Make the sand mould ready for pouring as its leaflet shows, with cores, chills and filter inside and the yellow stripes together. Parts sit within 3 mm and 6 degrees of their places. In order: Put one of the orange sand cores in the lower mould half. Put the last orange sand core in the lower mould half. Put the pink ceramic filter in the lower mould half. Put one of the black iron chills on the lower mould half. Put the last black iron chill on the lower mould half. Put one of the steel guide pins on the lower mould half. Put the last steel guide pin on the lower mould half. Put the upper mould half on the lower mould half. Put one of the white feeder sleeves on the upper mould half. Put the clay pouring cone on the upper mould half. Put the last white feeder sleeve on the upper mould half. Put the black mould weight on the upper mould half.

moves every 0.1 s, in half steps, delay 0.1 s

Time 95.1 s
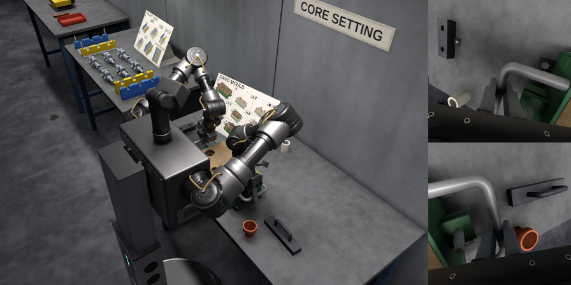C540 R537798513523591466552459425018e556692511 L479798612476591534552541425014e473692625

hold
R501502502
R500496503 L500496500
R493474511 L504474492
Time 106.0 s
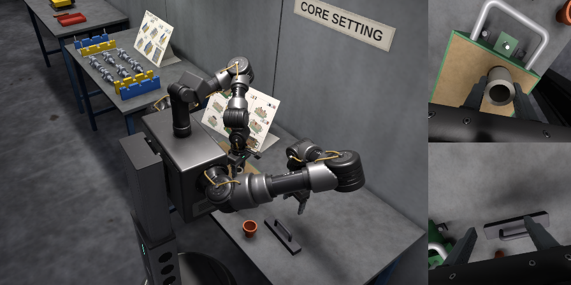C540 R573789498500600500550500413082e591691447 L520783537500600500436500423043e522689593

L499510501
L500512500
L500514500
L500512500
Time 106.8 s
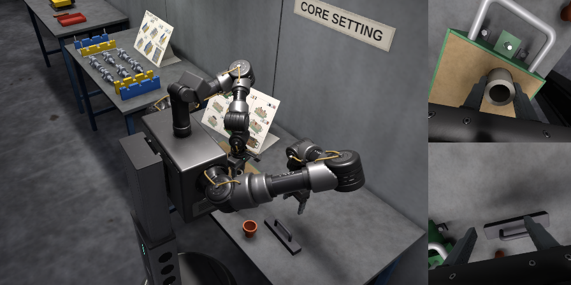C540 R573789498500600500550500413082e591691447 L520788538500600500436500423043e524692593

L500512500
L500510500
L500506500
hold
hold
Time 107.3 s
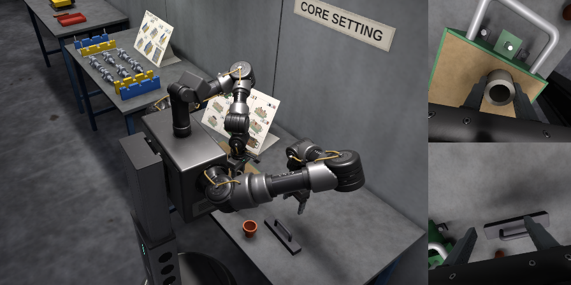C540 R573789498500600500550500413082e591691447 L520789538500600500436500423043e525694593

L500500500
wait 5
L500498500500500500513
hold
hold
L500494500
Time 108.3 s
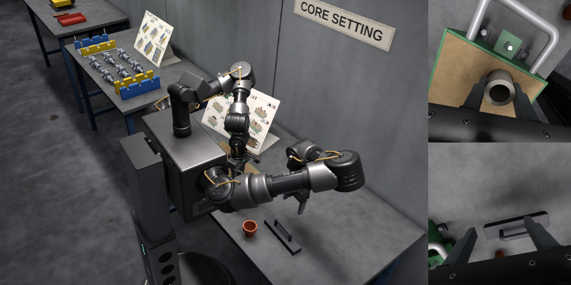C540 R573789498500600500550500413082e591691447 L520789538500600500436500423048e525694593

L500472500
L500448503
L498434513500488500500
L498438527500476500512
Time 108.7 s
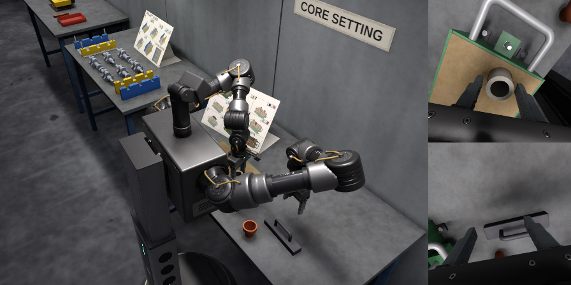C540 R574789498500600500550500413082e591691447 L520785538500600499436500423056e523690594

L497454549501464501500
L498474571501460501500
L496492586501460501500
L496502595500460500500
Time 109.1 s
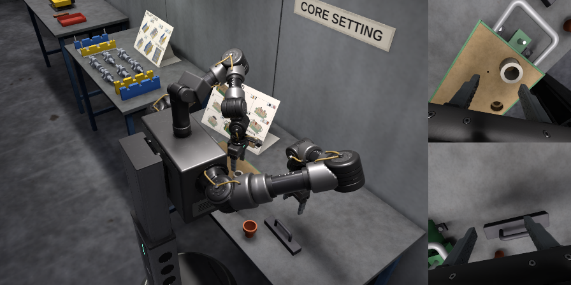C540 R573789498500600500550500413082e591691447 L520775546500600500453500412068e516684603

L494508602500460500500
L496510603500460500500e444510592
L496510603500460500500e438506586
L496510603501458501500e430492575
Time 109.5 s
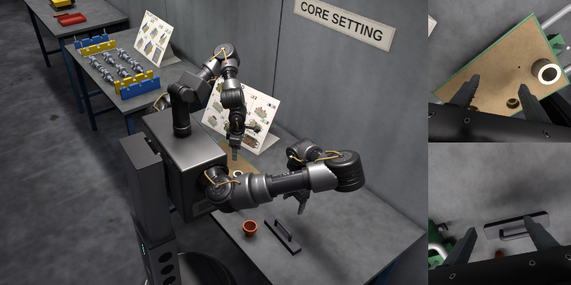C540 R573789498500600500550500413082e591691447 L519776564500600500477500403068e507686621

L497510602501460501500e429494570
L497508599501460499500
L496506583501466499500
L495506565500474500500
